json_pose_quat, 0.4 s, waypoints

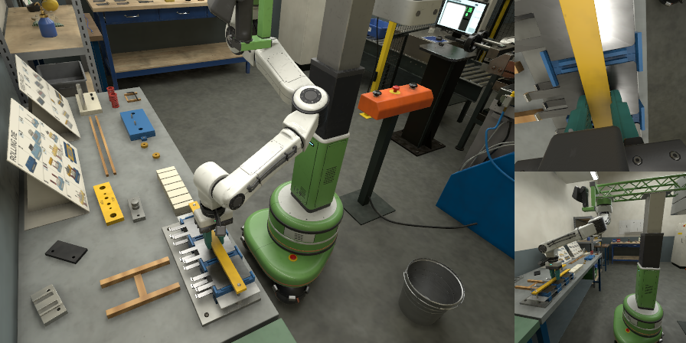R 625 401 84, 0 0 -100, -100 1 0, 28. Base. Camera 868 1013 841, -41 -68 -61, -87 48 5
{"arm": {"position": [0.625, 0.401, 0.084], "rotation": [0.002, -0.704, 0.710, -0.001], "gripper": 0.028}, "base": [0.000, 0.000, 0.000]}

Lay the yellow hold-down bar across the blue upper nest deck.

{"arm": {"position": [0.624, 0.398, 0.086], "rotation": [0.002, -0.704, 0.710, 0.000], "gripper": 0.000}}
